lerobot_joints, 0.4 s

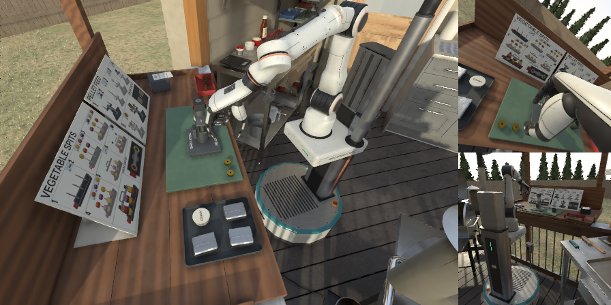R joints -22 3 96 -49 67 38, 627 145 1150, 0 0 -100, 92 -39 0, 33, tips 21 29 176, 21 104 178, 9 62 105, -14 57 94, -30 56 85. Torso joints 492. Base. Camera 819 696 1649, -25 -66 -71, -94 35 0
{"j1.pos": -22.2, "j2.pos": 3.1, "j3.pos": 95.5, "j4.pos": -49.1, "j5.pos": 67.3, "j6.pos": 38.1, "grip.pos": 24, "thumb_x.pos": 20.9, "thumb_y.pos": 28.6, "thumb_z.pos": 176.4, "index_x.pos": 21.3, "index_y.pos": 104.2, "index_z.pos": 177.9, "middle_x.pos": 9.1, "middle_y.pos": 61.7, "middle_z.pos": 105.2, "ring_x.pos": -14.0, "ring_y.pos": 56.8, "ring_z.pos": 94.2, "little_x.pos": -30.1, "little_y.pos": 55.6, "little_z.pos": 84.9, "t1.pos": 492.4, "forward.pos": 0.0, "left.pos": 0.0, "turn_left.pos": 0.0}

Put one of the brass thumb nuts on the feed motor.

{"j1.pos": -23.0, "j2.pos": 3.5, "j3.pos": 106.1, "j4.pos": -42.1, "j5.pos": 48.3, "j6.pos": 38.1, "grip.pos": 24, "thumb_x.pos": 20.9, "thumb_y.pos": 28.8, "thumb_z.pos": 176.4, "index_x.pos": 21.2, "index_y.pos": 103.7, "index_z.pos": 177.8, "middle_x.pos": 9.0, "middle_y.pos": 61.8, "middle_z.pos": 105.4, "ring_x.pos": -14.1, "ring_y.pos": 57.3, "ring_z.pos": 93.8, "little_x.pos": -30.3, "little_y.pos": 55.3, "little_z.pos": 84.7, "t1.pos": 492.4, "forward.pos": -0.1, "left.pos": -0.1, "turn_left.pos": 0.0}
